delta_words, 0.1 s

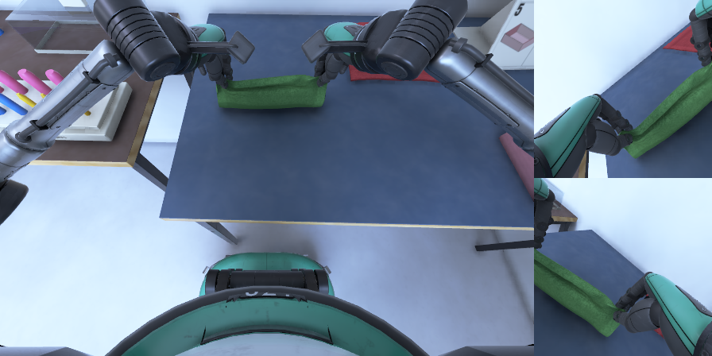R 113 298 364, -9 97 23, -14 -24 96, 3, tips 16 37 125, 19 54 127, 4 56 127, -13 47 121, -28 49 109. L -89 300 362, 8 97 22, -13 23 -96, 2, tips 15 -36 125, 23 -51 126, 4 -55 127, -13 -47 122, -28 -49 109. Base. Head 0 52. Camera 387, 0 91 40, 100 0 0

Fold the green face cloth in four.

R right 2 down 9 near 12 tipaway 0 close 3t502524491i500484494m500492496r500500500l500500500 L left 1 down 10 near 12 tipaway 0 close 2t502475490i496515494m501510495r500500500l500500500 B500500500
